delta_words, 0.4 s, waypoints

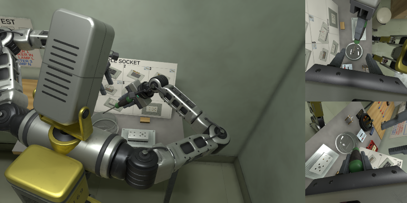R -70 702 743, -66 72 21, -59 -67 45, 29. L -143 637 763, 31 95 -7, -27 1 -96, 62. Base. Camera 925, 6 68 73, 100 -8 0

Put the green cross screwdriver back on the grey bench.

R left 34 away 10 tipaway 13 ccw 7 tipleft 14 close 29 L left 1 away 1 tipaway 0 B500500500
